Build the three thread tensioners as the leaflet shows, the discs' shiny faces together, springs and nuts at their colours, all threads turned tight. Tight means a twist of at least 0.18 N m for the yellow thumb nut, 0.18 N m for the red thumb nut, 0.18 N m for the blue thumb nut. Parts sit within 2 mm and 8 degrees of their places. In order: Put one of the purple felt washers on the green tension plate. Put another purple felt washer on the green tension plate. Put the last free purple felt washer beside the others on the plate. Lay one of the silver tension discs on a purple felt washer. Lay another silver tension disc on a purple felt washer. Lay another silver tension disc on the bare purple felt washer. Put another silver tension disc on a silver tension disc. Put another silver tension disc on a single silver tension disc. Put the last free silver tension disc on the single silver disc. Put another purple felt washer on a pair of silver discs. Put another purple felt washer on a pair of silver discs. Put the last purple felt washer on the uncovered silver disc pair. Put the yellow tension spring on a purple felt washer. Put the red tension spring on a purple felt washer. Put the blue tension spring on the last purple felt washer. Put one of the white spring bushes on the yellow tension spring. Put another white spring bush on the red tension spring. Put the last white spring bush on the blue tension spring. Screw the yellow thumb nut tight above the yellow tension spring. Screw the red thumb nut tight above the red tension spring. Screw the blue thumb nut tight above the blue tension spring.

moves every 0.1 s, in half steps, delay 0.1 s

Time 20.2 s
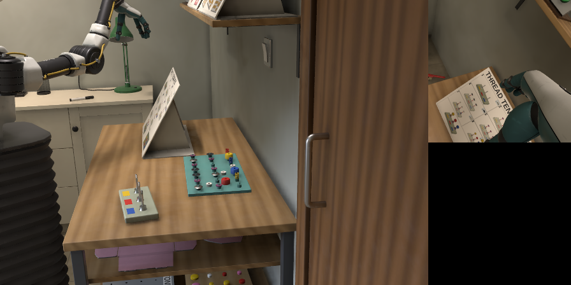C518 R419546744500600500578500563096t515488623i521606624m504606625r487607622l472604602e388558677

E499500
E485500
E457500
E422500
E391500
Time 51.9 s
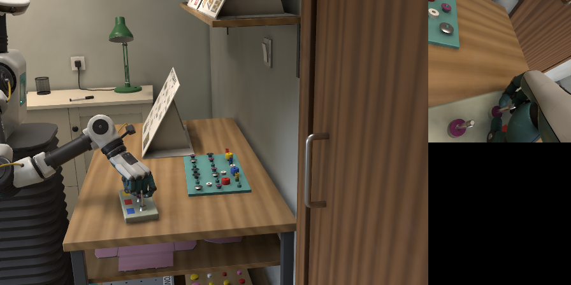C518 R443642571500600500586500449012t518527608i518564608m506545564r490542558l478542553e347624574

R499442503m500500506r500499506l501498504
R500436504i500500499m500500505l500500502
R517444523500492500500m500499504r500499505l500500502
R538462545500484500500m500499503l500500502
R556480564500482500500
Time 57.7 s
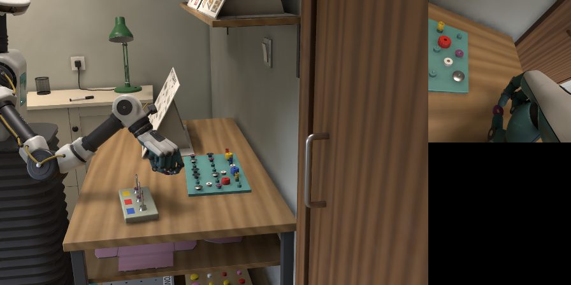C518 R461629576500600500590500456006t518532606i519561608m506544564r490542558l478541552e371624593

R438498416498516501500
R451500434500514500500
R468502456502510499500
R483500480
R492498495500502500500
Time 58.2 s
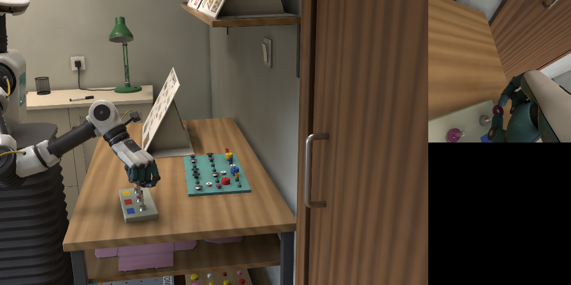C518 R448630557500600500583500445006t518532606i519561608m506544564r490542558l478541552e353614569

R498496501
hold
Rt500502499i500494497r500501500
R496500500
R496506500
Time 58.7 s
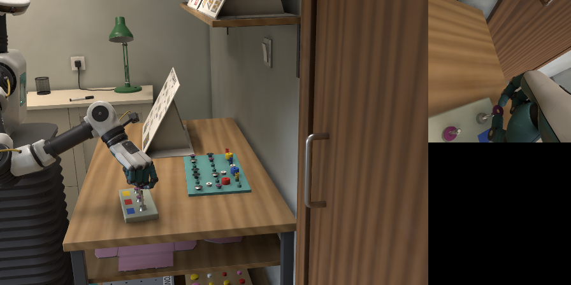C518 R447630556500600500583500444006t518532606i518561608m506544564r490542558l478541552e351613567

R497508502
R499510503
hold
hold
hold
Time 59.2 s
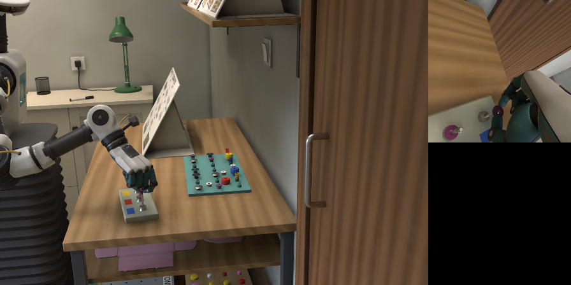C518 R447633556500600500583500444006t518531607i518560608m506544564r490542558l478541552e351614567

R497512502
R497528502
R498538501
R498538501
R497528502
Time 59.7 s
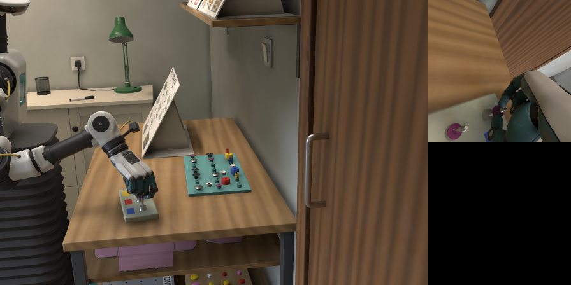C518 R447638556500600500583500444006t518531607i518560608m506544564r490542558l478541552e349616569

R498516504
R498506501
hold
hold
hold
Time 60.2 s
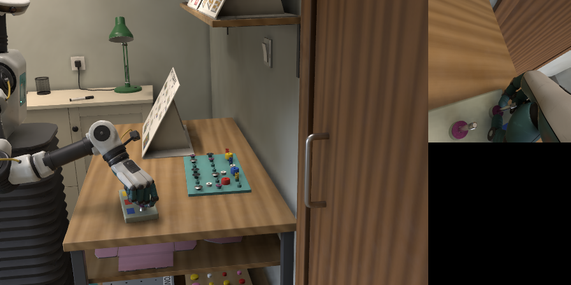C518 R447643556500600500583500444006t518531607i518560608m506544564r490542558l478541552e348619570

Rt500502499i501498499
R498494504t499500500i500500501
Rt500498500i500502500
R498490501t500495502i499504500
R498476501t500491501i499511499m500499503r500500502l500500502
R498460501m500499506r500500503l500499504
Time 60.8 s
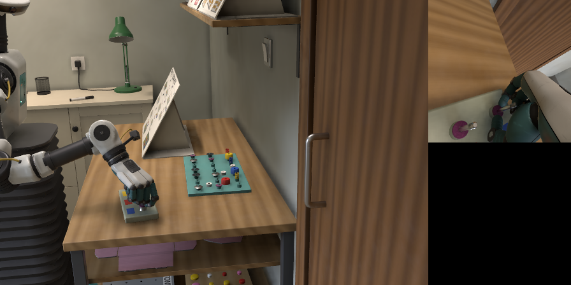C518 R447643556500600500583500444009t518529607i518562608m506544564r490542558l478541552e348618570

R498444501t499496499m500500506r500500504
R501434506t499499498i499502500m500500506r500498506l500500503
R517442520m500500504r500498504l501498503
R536460539500498500500m500500503r500498503l501499503
R555484558m500500502r500500502
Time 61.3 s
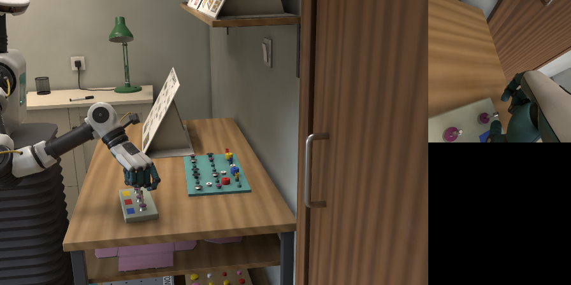C518 R448630557500600500583500444020t517523606i517571608m506544572r490540564l478540557e354615570

R565500566498498501500
R568512571498498501500l500500501
R565516570
R564518568499498498500
R565520566499498498500
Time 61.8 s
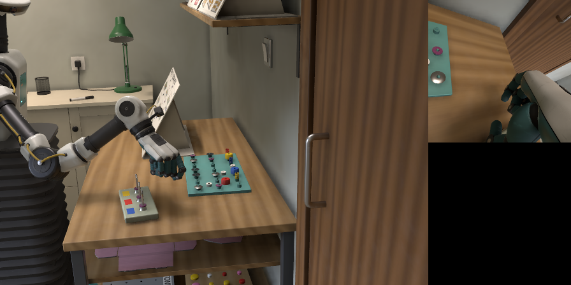C518 R465631574499600500584501445020t517523606i517571608m506543574r490540566l478539559e376623597

R566524567
R563526567499498498500
R549522552
R531516535
R513506518
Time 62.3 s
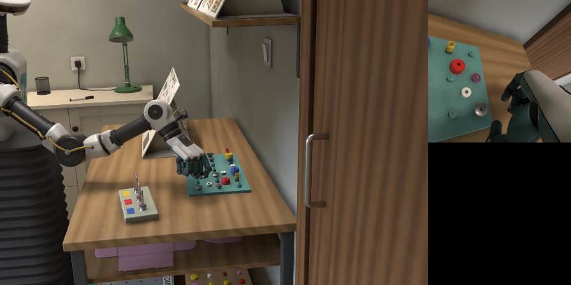C518 R482638590500600500585500447020t517523606i517571608m506543574r490540566l478539560e388619617

R501500506500500500500
hold
hold
R498516501
R498532501
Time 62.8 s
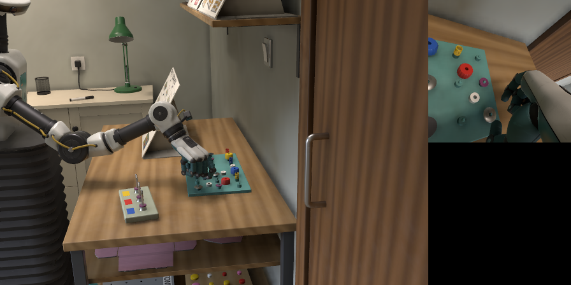C518 R484639592500600500585500447020t517523606i517571608m506543574r490540566l478539560e389618619

R498534501
R498520501
R497510502
hold
hold
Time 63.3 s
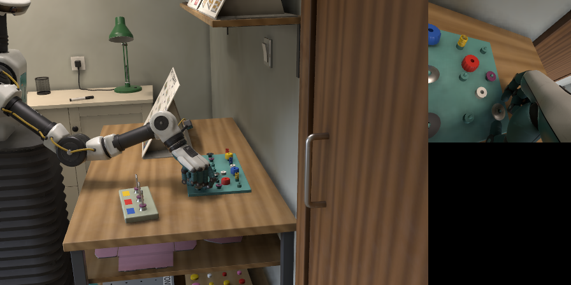C518 R484646592500600500585500447020t517523606i517571608m506543574r490540566l478539560e387620619

hold
R498496501t501505500i501495500
hold
Ri501495500
Rt500502500i500495500
Ri500495500
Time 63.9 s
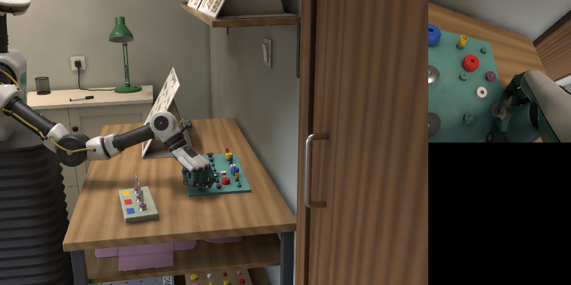C518 R484646592500600500585500447013t518527606i518566608m506543574r490540566l478539560e387620619

Rt500501500i501495500
Rt499499500i500499500
Rt500501499i501498498m500500498r500500498l501500499
Rt500503499i500497498m500500497r500500497l501500497
R498488501t501504499i501496498m500500497
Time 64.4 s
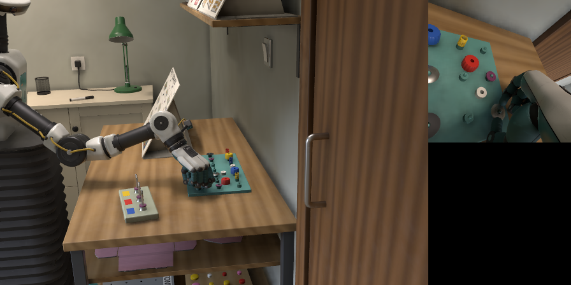C518 R484646592500600500585500447011t517527606i518563607m506544573r490540565l479539559e387620619

R497478502t500504499m500500497r500500497
R487466501500498500500i501495499m500500497r500500497l500500498
R473458498500496500500m500500497l500500498
R449452494500492500500m500500497r500500497l500501498
R426452492500490500500m500500497l501501498
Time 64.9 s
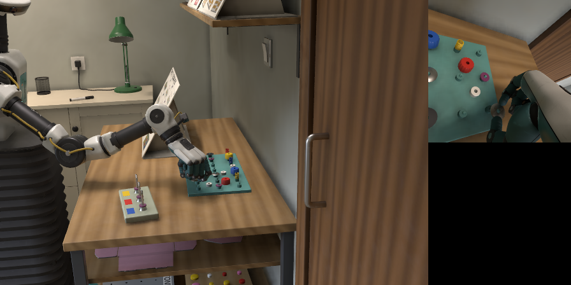C518 R480639592500600500586500449010t518529607i518563608m507544568r490540561l479539555e386621618

R415456489500492500500
R411462490500492500500m500501498r500501498l500501498
R408470489501492502500
R407476487501492502500
R407484487501492502500m500500499r500501499
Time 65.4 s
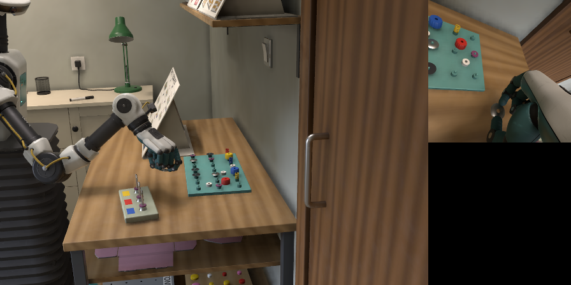C518 R458630589501600500590499455010t518529607i518563609m507545565r490541558l478541552e373629604

R408490489501492502500
R426498492501492502500
R448504497501494502500
R474504500501496502500
hold
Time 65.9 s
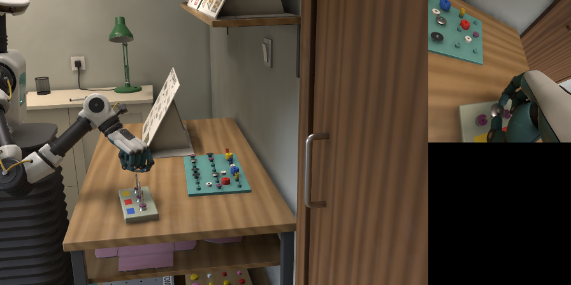C518 R440630586500600500592500461010t518529607i518563609m507544564r490542557l478541552e353627581

hold
R498496501
hold
R497498502
R497504502
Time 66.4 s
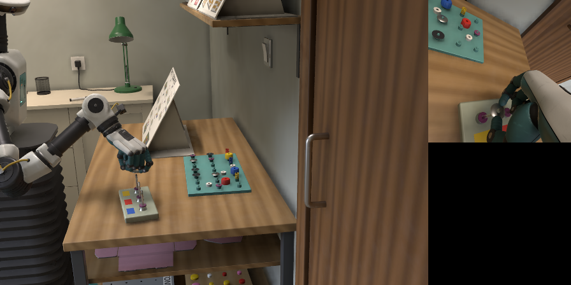C518 R439630586500600500592500462010t518529607i518563609m507544564r490542557l478541552e351626578

R496508500
R497510499
R498508501
hold
hold
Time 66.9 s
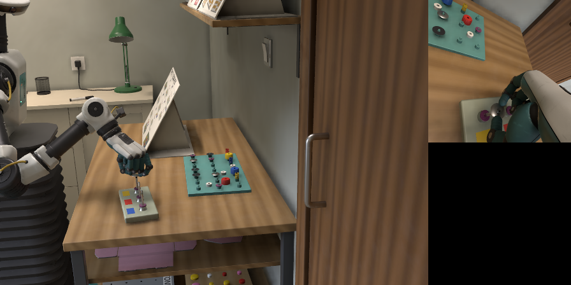C518 R439633586500600500592500462010t518529607i518563609m507544564r490542557l478541552e350627578

hold
R499510503
R499526503
R497536502
R497534502
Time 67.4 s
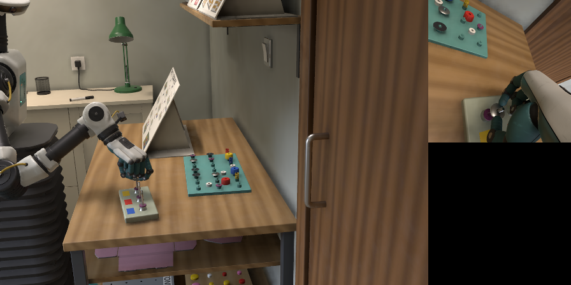C518 R439637586500600500592500462010t518529607i518563609m507544564r490542557l478541552e348628579

R498526501
R499514503
R499504503
hold
hold
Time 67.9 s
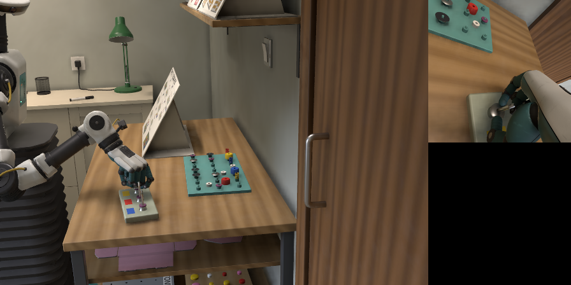C518 R439642586500600500592500462010t518529607i518563609m507544564r490542557l478541552e346631581

hold
Rt499502499i500496498
R498494501t500501499i500499499
Rt500499500i500501500
R498492501t500496501i500503500
R498478504t500494501i500506500
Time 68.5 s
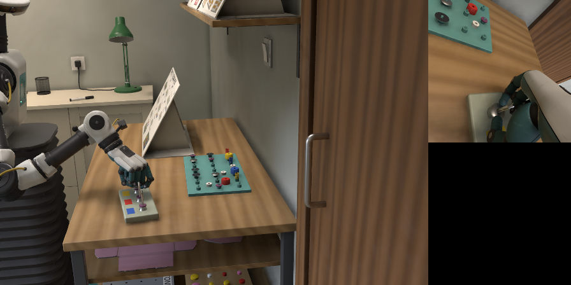C518 R439642586500600500592500462010t518529607i518563608m507544564r490542557l478541552e346631581

R498462504t499494500i499508500m500499504r500500503l500498502
R498446501i499506499m500500506r500499504l501498503
R504438502t499499499i499503499m500500506l500499506
R524446516m500500506l500500504
R550462530r500500502l500500503
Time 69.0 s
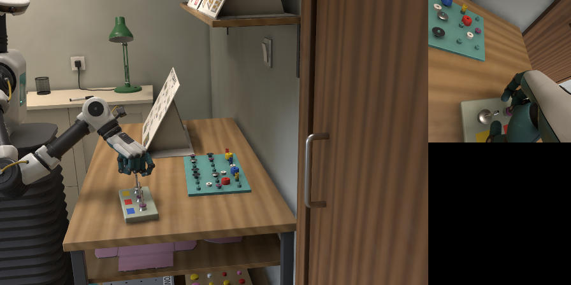C518 R440631586500600500592500462020t517522607i517571608m507544570r490541561l479539557e350627579

R571482543500502500500l500500502
R586496550m500500501r500500502
R590506552r500500502
R588510554l501500501
R586514550r500500502
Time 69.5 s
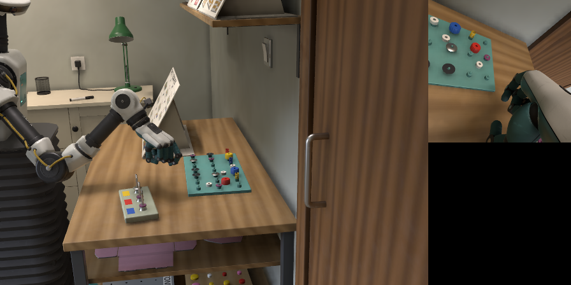C518 R461629597499600501592501461020t517523607i517571607m507544574r490541564l478539559e374630608

R588516551
R587520549r500499501
R587522549
R587524549
R582522548
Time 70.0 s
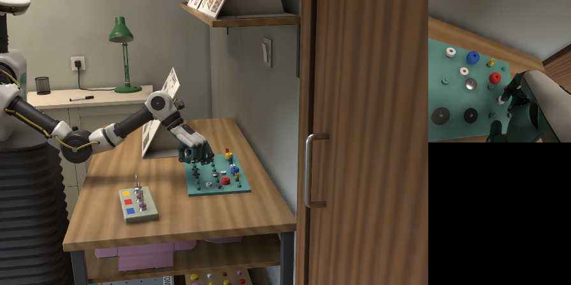C518 R484635610499600500592501461020t517523607i517571607m507544574r490540566l479539560e388620627

R564520538499502498500
R545514526
R522508512
hold
hold
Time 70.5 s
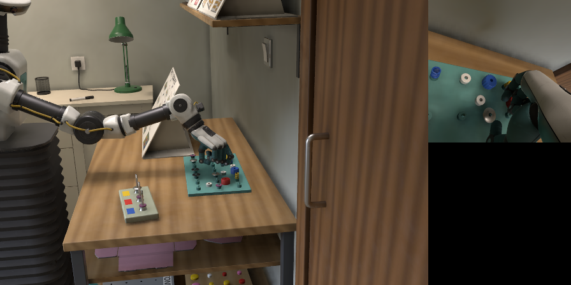C518 R497639618499600500592501460020t517523607i517571607m507544574r490540566l479539560e397607635

hold
hold
hold
R498516501
R498532501
R497534502
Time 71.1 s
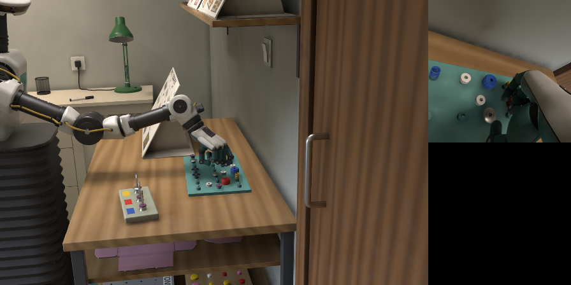C518 R497640617500600500592500460020t517523607i517571607m507544574r490540566l479539560e396607635

R497520502
R497510502
hold
hold
hold
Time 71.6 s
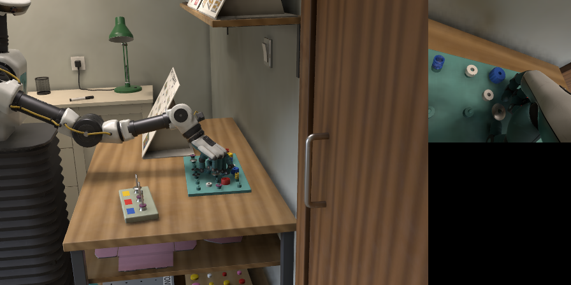C518 R497646617500600500592500460020t517523607i517571607m507544574r490540566l479539560e396609635

Rt501505500i501495500
hold
hold
Ri500495501
Rt500501500
Rt499497500i500495500
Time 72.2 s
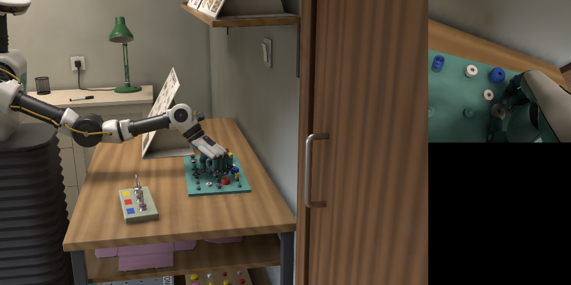C518 R497646617500600500592500460012t518528607i518565608m507544574r490540566l479539560e396609635

Ri501494500
Ri501494500
Rt500502500i500498499
Rt501505499i501497497m500500498r500501498l500500498
Rm500500497r500500497l500500497
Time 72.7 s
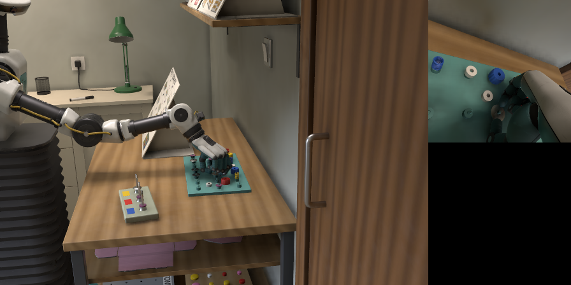C518 R498646617500600500592500460011t517526607i518561609m507544574r490540566l479539560e396609635

Rt501505498i501495498m500500497
R497492502m500500497r500500497l501500497
R498484501m500500497r500500497
R493474497t500503498m500500497l501501498
R480464487500502500500m500500497r500500497l500500498
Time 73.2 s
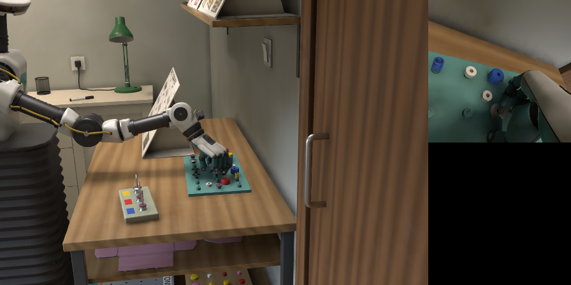C518 R497645617500600500592500460009t518529607i518562609m507544569r491540561l479539556e396609635

R461460472500504500500
R442458453500506500500m500500497r499501498l500500498
R431460442500506500500
R423466437500506500500
R423470437m500501499r500501499l500501499
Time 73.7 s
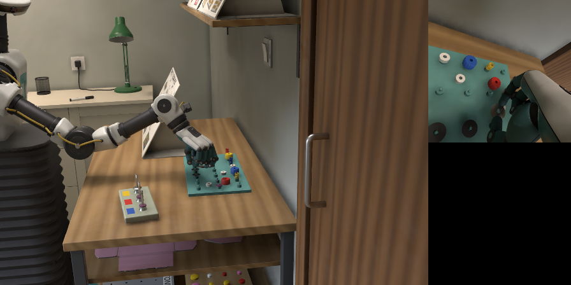C518 R485635606501600500590500456009t518529607i518563609m507544565r490541558l479540553e390617628

R423474437501504502500
R423478437501504502500
R422480436499504503500
R422482436499506503500
R422486436500506500500
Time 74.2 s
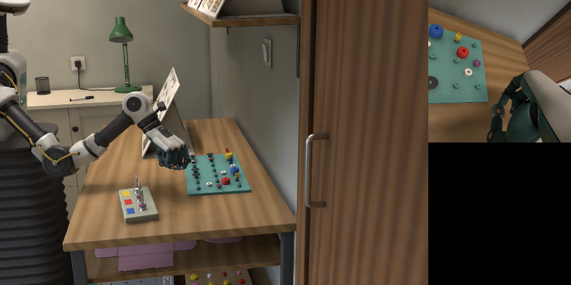C518 R465630589500600500588500453010t518529607i518563609m507545564r490541557l478541552e379627610

R421492434500504500500
R418494433501504502500
R429498443501506502500
R448502459
R470502479
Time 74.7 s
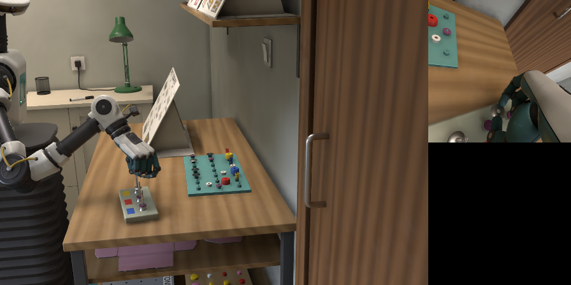C518 R445630573500600500586500449010t518529607i518563609m507545564r490541557l478541552e357624580

R487498494
hold
hold
hold
R497500499
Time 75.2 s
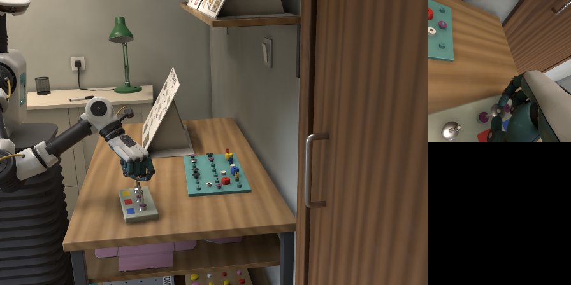C518 R443630571500600500586500449010t518529607i518563609m507545564r490541557l478541552e351619572

R497506499
R500510500t499502498i501494497r500501500
R499510503
hold
R498500501
